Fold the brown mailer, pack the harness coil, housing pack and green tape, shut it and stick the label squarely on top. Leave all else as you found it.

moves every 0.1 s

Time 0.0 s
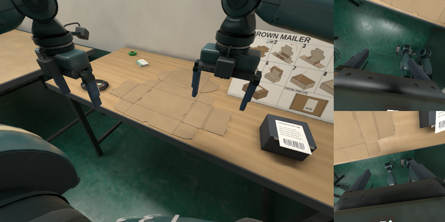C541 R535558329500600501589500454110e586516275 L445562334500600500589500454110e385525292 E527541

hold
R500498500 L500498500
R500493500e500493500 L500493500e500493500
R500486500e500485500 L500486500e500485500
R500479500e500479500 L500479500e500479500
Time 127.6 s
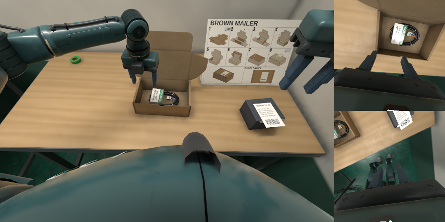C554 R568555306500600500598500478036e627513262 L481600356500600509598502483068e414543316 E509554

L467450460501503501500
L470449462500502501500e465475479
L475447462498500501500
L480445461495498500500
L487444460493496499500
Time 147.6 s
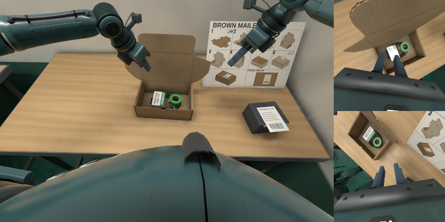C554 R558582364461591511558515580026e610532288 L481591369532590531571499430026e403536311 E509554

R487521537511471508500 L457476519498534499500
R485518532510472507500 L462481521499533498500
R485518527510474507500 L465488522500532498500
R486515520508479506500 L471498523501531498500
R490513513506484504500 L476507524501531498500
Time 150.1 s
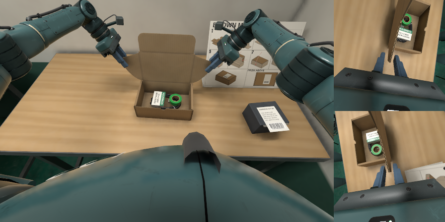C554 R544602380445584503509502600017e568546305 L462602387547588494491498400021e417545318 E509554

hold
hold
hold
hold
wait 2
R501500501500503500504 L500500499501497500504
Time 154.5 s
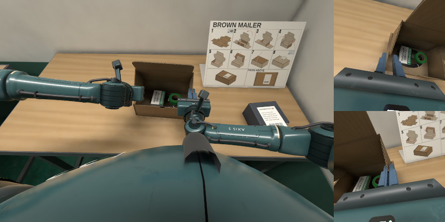C554 R528611359507522597600499493003e593578284 L472610354507570571599501489018e397550304 E509554

L500463477497511508500
L504448486495518512500e490465497
L511439498494523516500e498456504
L516438507493525518500
L517443517490527520500
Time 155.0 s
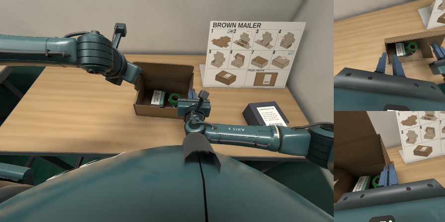C554 R528612359507522597600499493003e593578284 L476582351512578561586524454018e395534304 E509554

L515449524488529520500
L515460529485532519500
L515474531482533517500
L518489532480534515500
L522502531480535513500
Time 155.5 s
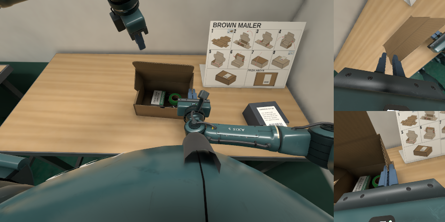C554 R528612359507522597600499493003e593578284 L484568367509595529537524410018e410521313 E509554

L528515526480535512500
L529524519482532510540
L523529504486525508540e548511514
L514531491491518506540e525510506
L505528482496509503540
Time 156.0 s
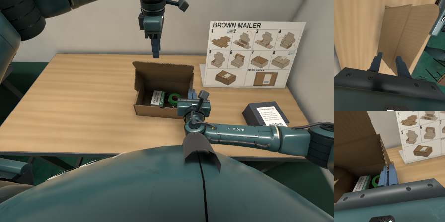C554 R528612359507522597600499493003e593578284 L495581370500600500491500400043e435525323 E509554

L500526480499503501540
L497526483501500500537
L497529486
L497532490500500501500
L498532493
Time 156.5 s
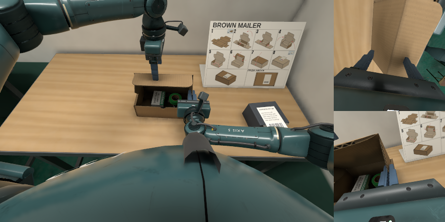C554 R528613358507522597600499494003e593578284 L495594363500600500490500401084e431531323 E509554

R502497502500501501504 L499532496499500501500
L498531498
L498525500e501509500
L499518501500500500500e503505501
L499510501
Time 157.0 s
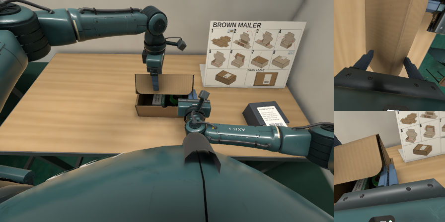C554 R529612359507523597600499493003e593578284 L494604362500600498490498401085e432536323 E509554

hold
R499498500501500500500
R499499500
R500499500501500500512 L500501501501500500488
hold
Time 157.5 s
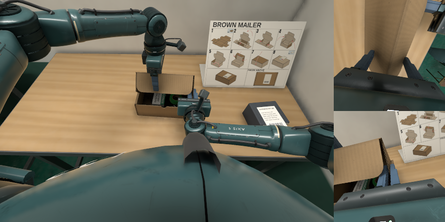C554 R528612359508523597600499492012e593578284 L494605362500600498489498401077e432536323 E509554

hold
hold
L499502501500499500497
hold
R499501499 L499501500500500500492
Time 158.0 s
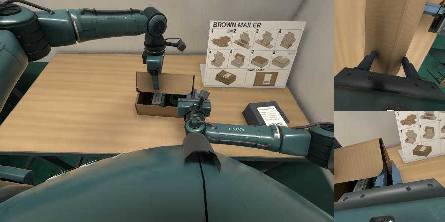C554 R529612359508522597600499492015e593578284 L494604362500600499490499401070e432536323 E509554

R499501494
R499500487 L499502500500500500490
R499501478499501501500 L499503500501499500490
R499501473e504504494 L499506500503499500493
R503500473497501500500 L499511501508499500500
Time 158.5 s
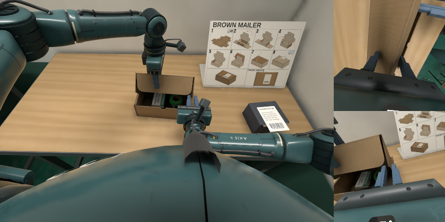C554 R528612349508523597600500492015e594580282 L495605362501600503490503401055e431536323 E509554

R510498476494501500500 L498516501513499500500
R523494480488501501500 L498519500516499499500
R522493488489500501500 L498515499512499499500
hold
hold
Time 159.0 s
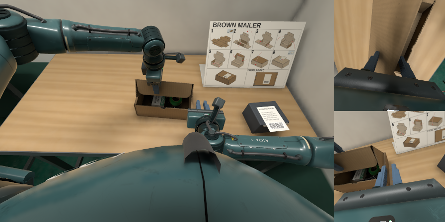C554 R535610342508536593600500491015e603576278 L494610361502598521490521403055e426537322 E509554

hold
R500500500 L500501501500500500500
hold
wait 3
R505498499497499500500 L499504501502500500500
R510495498495499501500 L498507500504499500500
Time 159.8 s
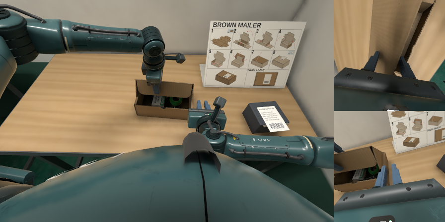C554 R536609341508538592600499492015e604576277 L494610361502597523490523403054e426537321 E509554

R515492496492499501500 L497513497506499500500
R517493494491500501500 L497517495507499500505
R512496496494500500500 L497519492503500500500
L498518491497500500514
L498516489488500501500
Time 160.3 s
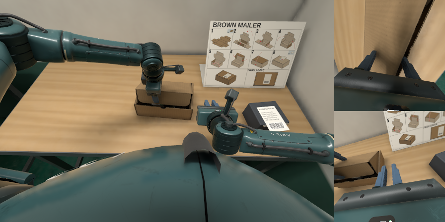C554 R542607340507547588600500493015e611571275 L494617357503596527490527404074e424540321 E509554

R500500501 L498512488482500501514
L498510488479500502500
L499509490479500502503
L500509492481500501500
L500508494485500501500
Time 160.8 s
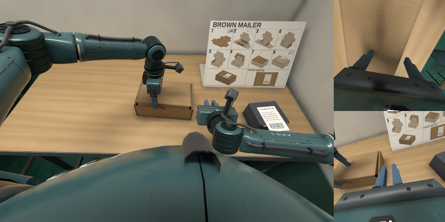C554 R542607340507547588600500492015e610571275 L493621353500600495490495401086e429544322 E509554

L500508496489500501500
L500507497493500500500
L500505498496500500500
L500503498
hold
hold
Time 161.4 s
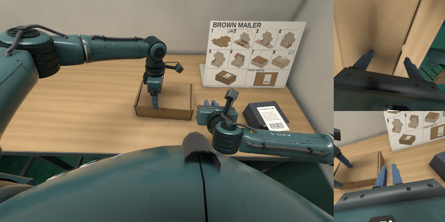C554 R542607340507547588600500492015e610571275 L493622353499599488490488401086e432546322 E509554

R506501497501497495516 L500496498e501495501
R515502494502494488500 L500487498
R531503487504490478500e523484484 L500471499
R544505480507487469500e533478474 L499459498
R554507475508485464500e537475463 L494450494
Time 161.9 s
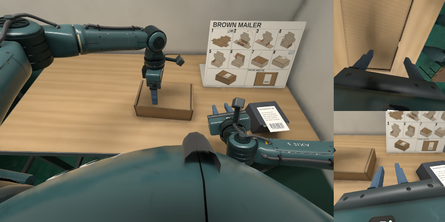C554 R553608334508539592595471505031e619565268 L493612352499599487490487401086e430540322 E509554

R558508472508484464500e535474454 L489447488501500500500
R560510470507484463500e533472448 L481445480503500500500
R561511469507485463500e526473446 L475446473504500500500
R561513470507485463500e520477442 L471449470504500499500
R560515470507485464500 L471452470503501499500
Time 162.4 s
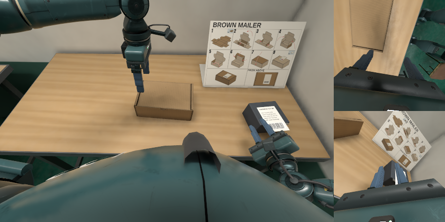C554 R585614319502523597553417519031e635552241 L483584342499600493490493401086e413526316 E509554

R558517473507485465500 L470452469503501500500
R552516478506486468500 L470451469503500500500e468479475
R538513486504490475500 L470453469503500500500
R525509493503493483500 L472456471503500500500
R511505498502496492500 L479469478
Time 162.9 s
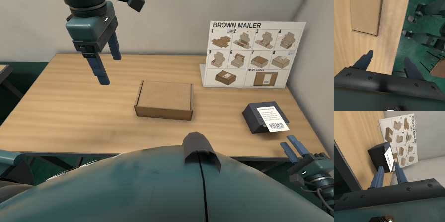C554 R608621309491517598501401517031e637546229 L467560326500600500490500400086e396517303 E509554

R504501500501499497500 L488481487501500500500
L495491495
hold
L500500500
hold
hold
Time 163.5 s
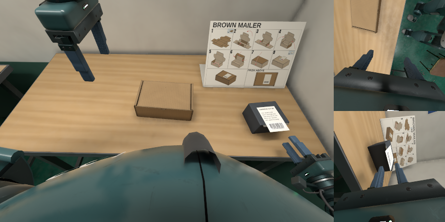C554 R609622309490516598498401516031e637546229 L464555322500600500490500400086e393516300 E509554

L500500500
R500501503
R501501508500498500500
R502501515500497500500
R503502521500496500500
R501503523
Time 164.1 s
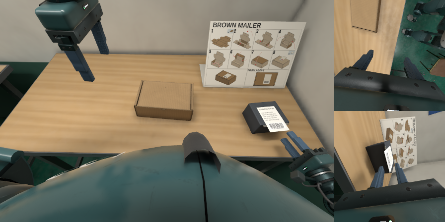C554 R610622315487516598498401516031e637547231 L464555322500600500490500400086e394516300 E509554

R500502521500498500500
R498502516
R499502511
R499501506
hold
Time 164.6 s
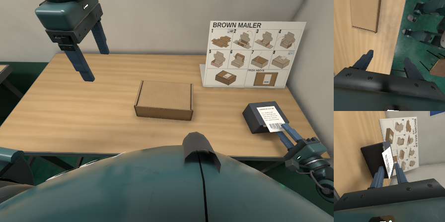C554 R609623322485516598498401516031e636550236 L464555322500600500490500400086e394516300 E509554

hold
R500500500
R500500500500500500469
hold
hold
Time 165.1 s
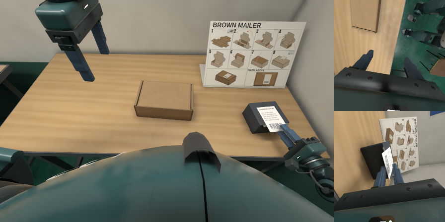C554 R609623322485516598498401516015e636550236 L464555322500600500490500400086e394516300 E509554

hold
hold
hold
hold
hold
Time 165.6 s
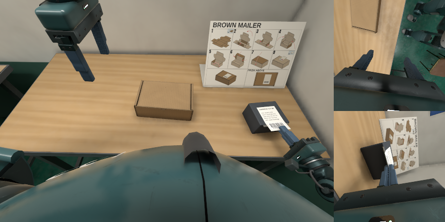C554 R609623322485516598498401516000e636550236 L464555322500600500490500400086e394516300 E509554

R501493499 L505503507500495499460
R501484497 L512507515501489497460
R501471493500501500500 L522514529502481495460
R498460493 L530519541503474493460e520503518
R487460500501501500500 L536523549504472492462e526503521
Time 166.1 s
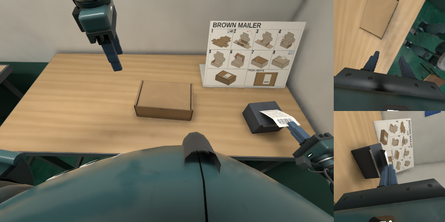C554 R609610320486516598498401516000e637543227 L474561336508600505520503402051e399517305 E509554

R472465509501502500500 L538524553504473492500e530506523
R455475517501503500500 L539526554504474493500e534508524
R443484523501504500500 L538528554504474493500e536511523
R436491524501504500500 L537532553504474493500e538512521
R435495523501504500500 L536535551504475492500
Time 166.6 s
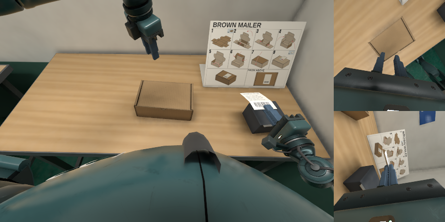C554 R582599330492514599499401514000e636547237 L494576363515598516562503422026e417521317 E509554

R436497520501504500500 L533541546504477493500
R437499519501504500500 L527545540503480494500
R437500518501504500500 L518540527502486496500
R436501519501504500500e457534556 L510529515502492497500
R436501519501504500500e449530554 L504515506
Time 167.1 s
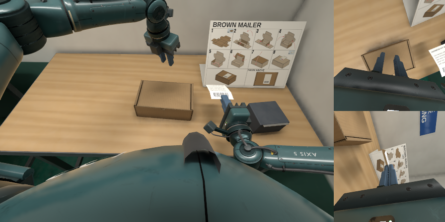C554 R549599340499512599500401512000e620564267 L505594377518595524580500440026e432532323 E509554

R435501520501504500500e443527548 L501505503501499500500
R434502523500504500500e437526541
R433503525500504500500e433523534
R434505527501504500500e430519527
R437507528501504500500e430514520
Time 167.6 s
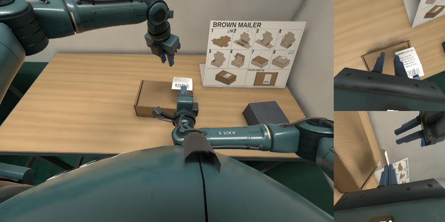C554 R515601353508510599501401510000e587577287 L505594378518595524580500440026e432533323 E509554

R447513523500504500500e438511511
R460521515500503500500e450511503
R477527503e469512496
R490530494e484513492
R497527491e493511491
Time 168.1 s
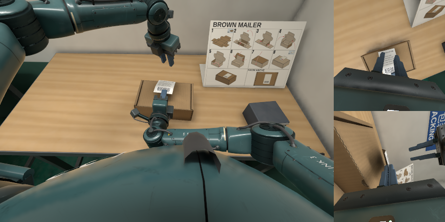C554 R500613357512510599501401510000e564583288 L505594378518595524580500440026e432533323 E509554

R499522491e495509492
R500516494
R500510497
hold
R500501499
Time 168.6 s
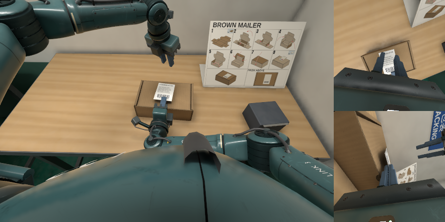C554 R500619354511510599501401510000e562587286 L505595378518595524580500440026e432533323 E509554

hold
hold
L500507499
R501500499500499500500 L499516498500499500500
R502500498500498500500 L499530496
R502500497500497500500 L499540495501499499500e500515500
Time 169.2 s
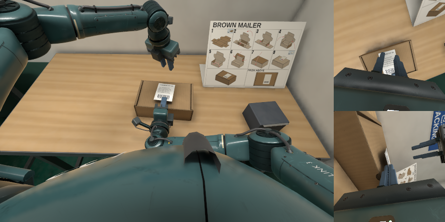C554 R501619354510510599501401510000e564587286 L505601377518595525581500441026e432536323 E509554

R502500496500497500500 L500545494
R502500496500497500500 L500542495500499500500
R502500497500497500500 L500535497500499500500
R502500499 L500526499
L499517500
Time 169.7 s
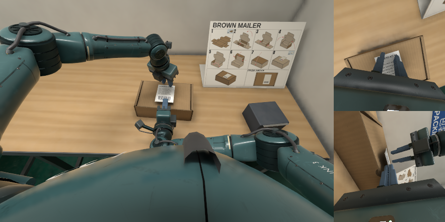C554 R502619352505510599500401510000e568586286 L505621375518595525581500442026e434545322 E509554

L499510499
L500504500
hold
L500502500
R500500499
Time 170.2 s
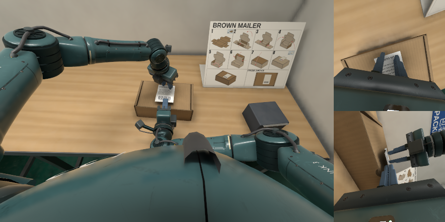C554 R502619353505510599500401510000e568586286 L505623375518595525581500442027e434547322 E509554

R500500499500500500510
hold
hold
hold
R500500500
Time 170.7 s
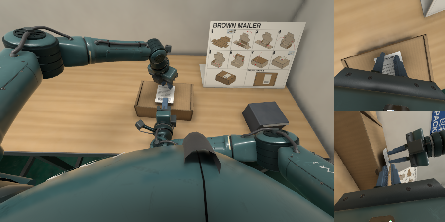C554 R502619352505510599500401510010e568586286 L505623375518595525581500442026e434547322 E509554

hold
R500499500
R500498498
R500498494
R499498486
R498499479
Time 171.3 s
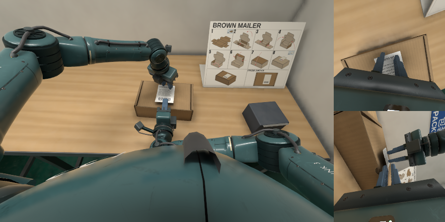C554 R501618349505510599500401510010e568587285 L505623375518595525581500442026e434547322 E509554

R495502478
R493505482
R489509490e488505498
R487512498
R485513503
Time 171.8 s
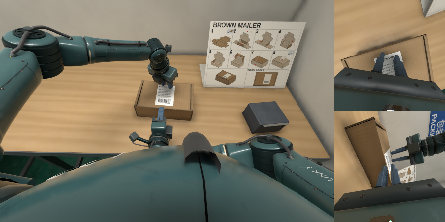C554 R497621342505510599500401510010e564590283 L505623375518595526581500442026e434546322 E509554

R486513503
R490510502
R493507502
hold
hold
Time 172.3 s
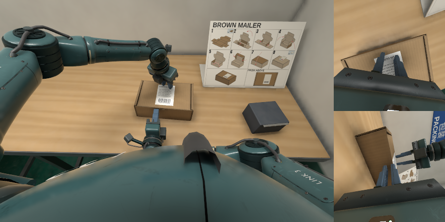C554 R492626343505510599500401510010e558591281 L505623375518595525581500442026e434547322 E509554

hold
hold
L500503498
L499503494
L499503489
L498504484
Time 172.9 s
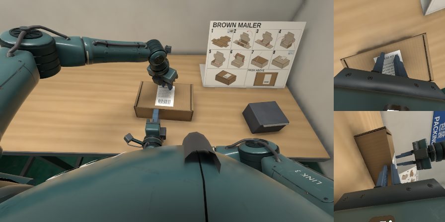C554 R492626343505510599500401510010e558591281 L504623372519595526581500442027e432546322 E509554

L498504483
L498504481
L498504480
L498504480
L498504480
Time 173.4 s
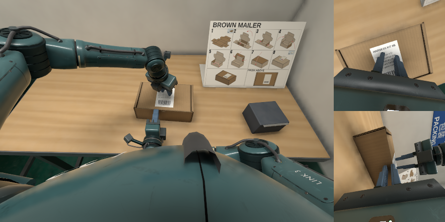C554 R492626343505510599500401510010e558591281 L504623364519595527581500442027e428546321 E509554

L498504480
L498504480498499501500
L498503481
L498503483
L498503486
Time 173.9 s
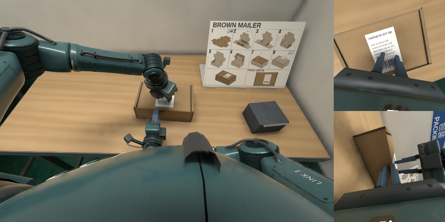C554 R492626343505510599500401510010e558591281 L503623355518595526582500442027e425546320 E509554

L498503490
L499504494
hold
hold
hold
R500498494 L499496498
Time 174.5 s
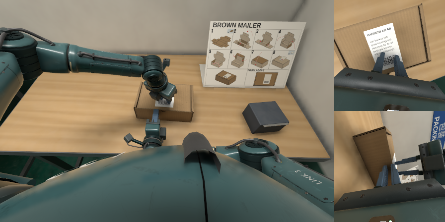C554 R492626343505510599500401510010e558591281 L503623354518595526582500442027e424546320 E509554

R500494485500500500530 L499486498499500500513
R504484476 L496470499
R509473471 L490460497
R517463474e524493507 L477456493
R521459479e525489509 L466458489e464475485
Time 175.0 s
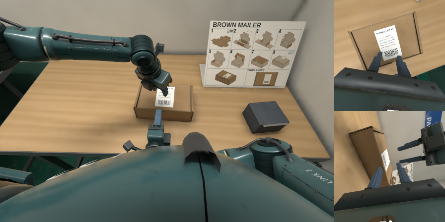C554 R497613330505511599500401511040e566590282 L496606351518595526582500442040e416538318 E509554

R518465486 L460461487
R513475491e514497500 L460464487499501500500
R507487496e508501497 L467472489
L478481493
L490491497
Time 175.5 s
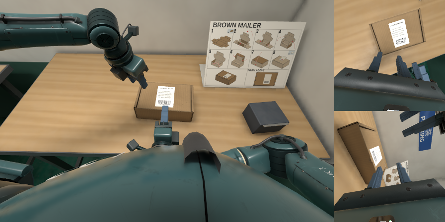C554 R502604327505511599500401511040e573589283 L480591346519595525581500442040e399530308 E509554

hold
hold
hold
hold
hold
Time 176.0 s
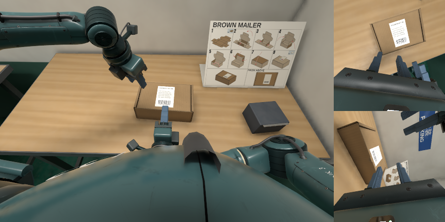C554 R502604327505510599500401510040e573589283 L479591346518595525581500442040e398530307 E509554

hold
hold
hold
hold
hold
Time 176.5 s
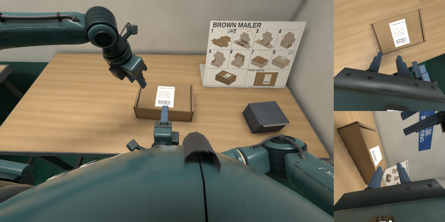C554 R502604327505510599500401510040e573589283 L479591346518595525581500442040e398530307 E509554

done
